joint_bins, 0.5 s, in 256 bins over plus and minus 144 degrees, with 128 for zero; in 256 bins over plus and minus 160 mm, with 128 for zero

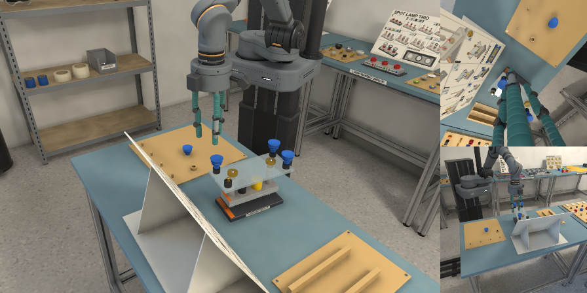R joints -63 63 33 92 -17 64 17, 531 145 214, 1 1 -100, -56 -83 -1, 50. Torso joints 869. Base. Camera 1168 622 678, -69 -48 -54, -58 81 2

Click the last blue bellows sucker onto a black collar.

124 144 129 140 133 112 120 100 128 128 128 128
